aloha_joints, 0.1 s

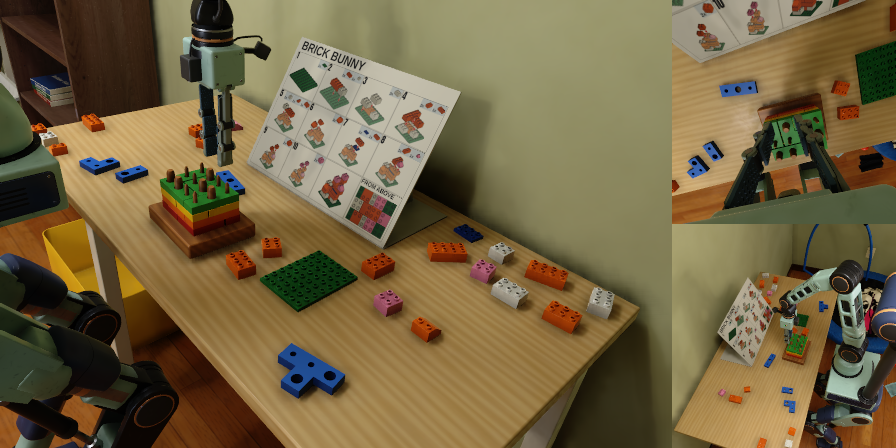R joints 12 11 -7 131 2 38 161, 354 -108 141, -1 0 -100, -4 -100 0, 37. Torso joints 294. Base. Camera -89 -863 539, 60 60 -53, 74 -67 7
[0.209, 0.190, -0.123, 2.290, 0.038, 0.669, 2.818, 0.27, 0.294, 0.000, 0.000, 0.000]

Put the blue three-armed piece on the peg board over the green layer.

[0.207, 0.181, -0.124, 2.286, 0.036, 0.684, 2.821, 0.27, 0.294, 0.000, 0.000, 0.000]
